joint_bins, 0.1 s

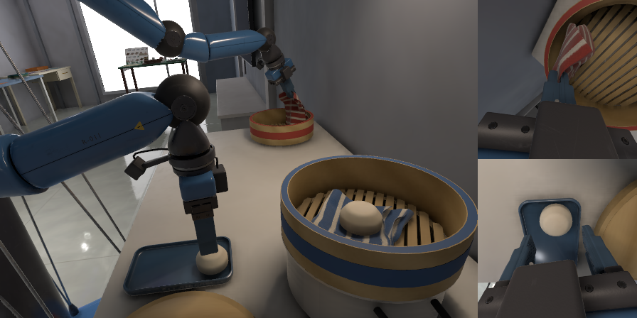R joints -12 1 103 0 -104 0, 432 -138 84, 0 0 -100, 21 -98 0, 68. L joints 27 42 49 0 -63 -91, 699 532 157, 42 21 -88, -79 -40 -47, 3. Torso joints 713. Base. Camera 512 -518 390, -3 91 -42, 100 -1 -9

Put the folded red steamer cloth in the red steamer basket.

128 128 128 128 128 128 183 128 128 128 128 128 128 11 128 128 128 128
